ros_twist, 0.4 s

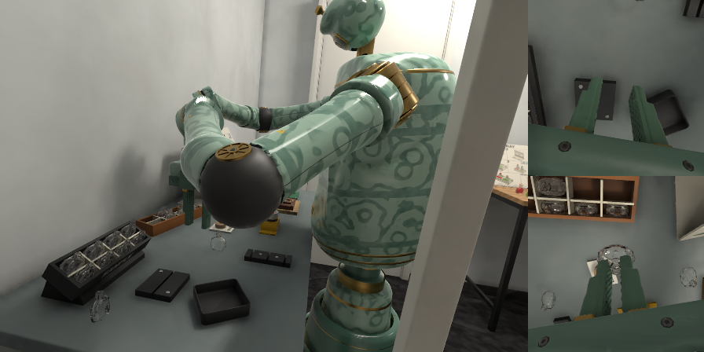R 491 -39 154, 1 0 -100, 0 -100 0, 11. L 389 240 113, 0 0 -100, -99 15 0, 30. Base. Camera 158 784 343, 17 -96 -21, -98 -19 8

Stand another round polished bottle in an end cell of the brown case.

right_twist: {linear: {x: 0.130, y: -0.038, z: -0.059}, angular: {x: 0.00, y: 0.00, z: -0.14}}
right_gripper: {position: 0.000}
left_twist: {linear: {x: -0.027, y: -0.160, z: -0.008}, angular: {x: 0.00, y: 0.00, z: 0.00}}
left_gripper: {position: 0.030}
cmd_vel: {linear: {x: 0.000, y: 0.000}, angular: {z: 0.000}}
